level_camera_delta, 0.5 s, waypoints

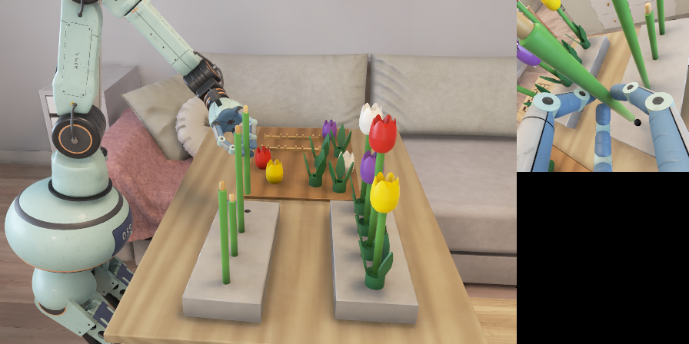R -31 455 1032, 46 46 -76, -63 77 8, 16, tips 0 -15 146, 16 9 147, -13 7 146. Base. Camera 665, -1 45 89, 100 1 0

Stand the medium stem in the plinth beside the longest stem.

R499535497501500499485t500502499i494496497m502500499 B500500500
